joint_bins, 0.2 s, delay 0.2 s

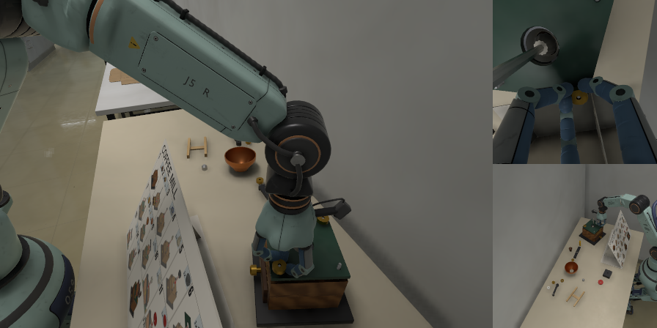R joints 26 26 88 6 56 103, 470 -233 902, 0 0 -100, -67 -74 0, 11, tips 0 -11 144, 15 5 145, -11 -8 140. Torso joints 186. Base. Camera 316 -458 1303, 30 76 -57, 93 -37 -1

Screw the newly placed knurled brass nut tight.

128 128 127 128 128 128 33 128 124 129 133 130 129 124 129 129 128 128 128 128
